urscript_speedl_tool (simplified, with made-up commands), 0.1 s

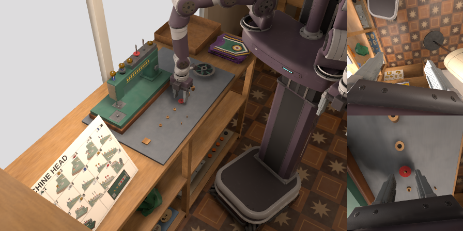R 26 1176 1214, -1 100 0, 84 1 -54, 44. L 484 799 718, 0 100 0, 60 0 -80, 94. Base. Camera 1230, -1 73 68, 100 1 0

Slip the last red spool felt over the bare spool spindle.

right: speedl(in_tool([0.021, -0.002, 0.073, 0.00, 0.00, 0.00]), a=5)
right: rq_move(136)
left: speedl(in_tool([0.000, 0.000, 0.000, 0.00, 0.00, 0.00]), a=5)
left: rq_move(0)
set_base([0.000, 0.000, 0.00])
